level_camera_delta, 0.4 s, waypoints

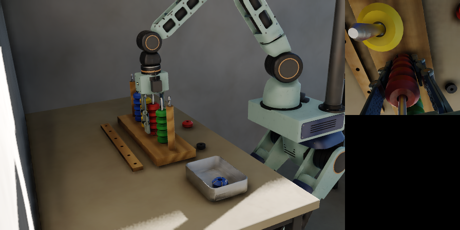R -80 422 1075, 0 100 -1, 91 0 42, 40. Base. Camera 484, -2 34 94, 100 5 0

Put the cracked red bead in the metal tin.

R500464500500500500493
